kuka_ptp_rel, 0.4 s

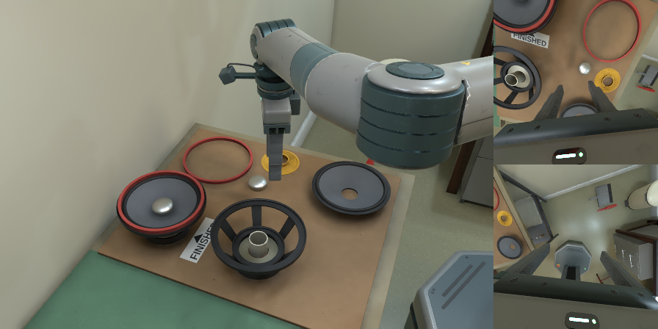R joints 115 12 -85 94 -65 98 -96, 521 31 351, 0 0 -100, 0 -100 0, 128. L joints -43 102 34 108 -85 79 -105, 476 550 99, -1 1 -100, 76 -65 -1, 63. Torso joints 653. Base. Camera -42 1068 729, 57 -49 -65, -67 -74 -2

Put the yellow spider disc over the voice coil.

R: PTP_REL {A1 0.03, A2 -0.04, A3 0.01, A4 0.11, A5 0.01, A6 -0.04, A7 0.14}
L: PTP_REL {A1 -7.07, A2 11.63, A3 -1.07, A4 -1.33, A5 2.96, A6 -10.96, A7 8.66}
